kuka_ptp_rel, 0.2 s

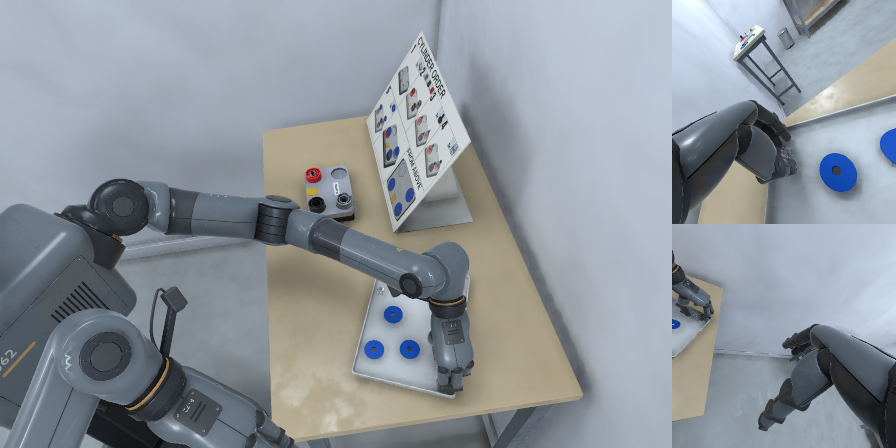R joints 82 44 -46 121 65 -111 82, 505 -3 309, 0 0 -100, 100 0 0, 96, tips 17 -13 122, 29 106 123, 6 107 125, -18 107 121. L joints 42 44 -19 72 76 -76 -42, 678 294 24, 0 0 -100, -57 82 0, 28, tips 16 -25 123, 26 -69 124, 6 -69 125, -13 -40 67. Torso joints 609. Base. Camera 725 -72 915, -34 53 -78, 89 45 -9

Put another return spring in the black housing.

L: GRIP(20.8)
L: SET_thumb({thumb_x -0.1, thumb_y -3.4, thumb_z 1.0})
L: SET_index({index_x 0.3, index_y 4.5, index_z 0.0})
L: SET_middle({middle_x 0.0, middle_y 4.4, middle_z 0.1})
